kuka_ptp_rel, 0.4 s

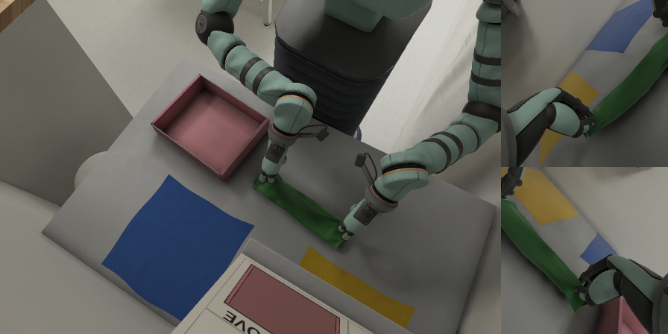R joints 47 10 -63 91 40 -105 107, 435 56 857, -1 0 -100, 100 3 -1, 0, tips 14 36 102, 18 48 104, 3 48 104. L joints 8 31 -13 112 44 -86 46, 445 266 856, 0 0 -100, -100 6 0, 0, tips 13 -36 103, 19 -47 105, 4 -46 104. Torso joints 314. Base. Camera 674 181 1598, -28 -23 -93, -57 82 -3

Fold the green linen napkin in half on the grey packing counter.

R: PTP_REL {A1 1.73, A2 -0.30, A3 3.67, A4 2.15, A5 4.05, A6 -5.17, A7 -0.38}
R: GRIP(0.2)
L: PTP_REL {A1 3.05, A2 0.77, A3 1.81, A4 2.26, A5 4.95, A6 -6.86, A7 2.79}
L: SET_index({index_x -0.4, index_y 1.0, index_z -0.7})
L: SET_middle({middle_x 0.0, middle_y 1.1, middle_z -0.7})
